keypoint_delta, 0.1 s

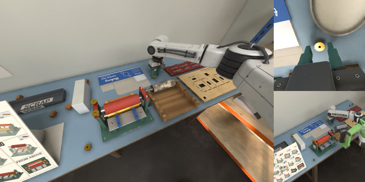R 131 444 533, 0 100 0, 92 0 38, 39. Base. Head -25 50. Camera 477, 0 76 64, 100 0 0

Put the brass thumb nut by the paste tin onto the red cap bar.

R500515500500499501500499501 B500500500
